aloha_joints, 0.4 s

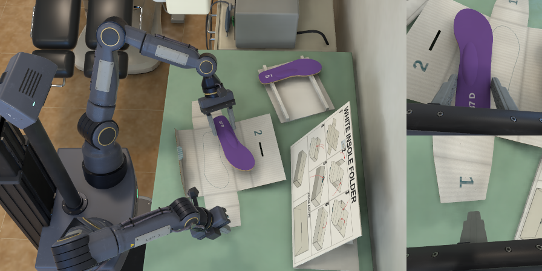R joints 33 15 51 109 -43 42 -72, 498 -165 41, 49 17 -86, 81 28 52, 0. L joints 42 19 45 95 5 57 -74, 491 186 58, 23 -60 -77, -93 -36 0, 56. Torso joints 271. Base. Camera 530 -840 1602, -6 54 -84, 100 3 -5
[0.732, 0.339, 0.777, 1.665, 0.083, 0.989, -1.292, 0.51, 0.573, 0.270, 0.898, 1.896, -0.742, 0.724, -1.262, 0.00, 0.271, 0.000, 0.000, 0.000]

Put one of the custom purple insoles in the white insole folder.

[0.757, 0.356, 0.835, 1.705, 0.088, 1.116, -1.480, 0.48, 0.572, 0.270, 0.897, 1.896, -0.743, 0.724, -1.261, 0.00, 0.271, 0.000, 0.000, 0.000]
